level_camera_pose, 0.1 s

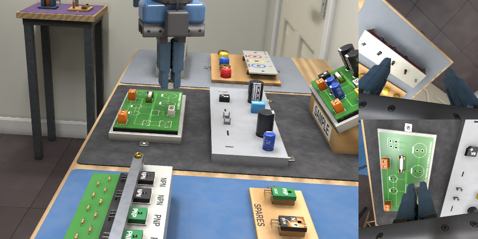R -6 228 727, 1 100 0, 97 -1 23, 9. L -63 169 1089, 0 100 0, -46 0 89, 94. Base. Camera 298, 2 38 93, 100 -4 0
R499557432501600500597499523009 L484542522500600500454500589094 B500500500

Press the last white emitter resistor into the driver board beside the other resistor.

R494561427500600500600500500000
